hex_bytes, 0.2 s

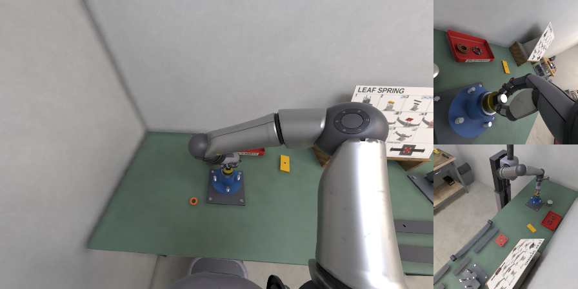R 43 467 304, 0 100 2, 93 -1 38, 20, tips 10 24 104, 21 56 105, 5 57 105, -8 36 47. Base. Head 4 49. Camera 646, 0 75 66, 100 0 0

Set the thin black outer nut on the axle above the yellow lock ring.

7F57F98007EC7D5D61EEF800800800800800800800800800800800800800800800800800
